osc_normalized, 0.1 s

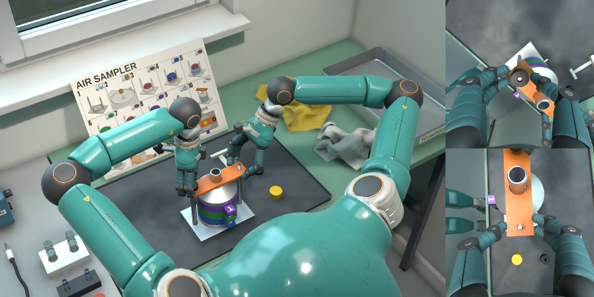R 426 -124 157, 0 50 -86, 100 -1 0, 41, tips 0 -29 145, 12 28 146, -12 29 146. L 429 19 174, 1 0 -100, 72 -69 1, 34, tips 0 26 146, 12 -25 146, -12 -25 146. Base. Camera -433 431 1222, 62 -36 -70, -52 -85 -1

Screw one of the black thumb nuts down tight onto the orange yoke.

[0.000, 0.000, 0.000, 0.000, 0.000, 0.000, 0.59, 0.000, 0.000, 0.000, 0.000, -0.006, -0.001, 0.000, -0.006, -0.001, 0.000, 0.000, 0.000, -0.007, 0.000, 0.359, 0.46, 0.000, 0.000, 0.000, 0.000, 0.000, 0.000, 0.000, 0.000, 0.000, 0.000, 0.000, 0.000]
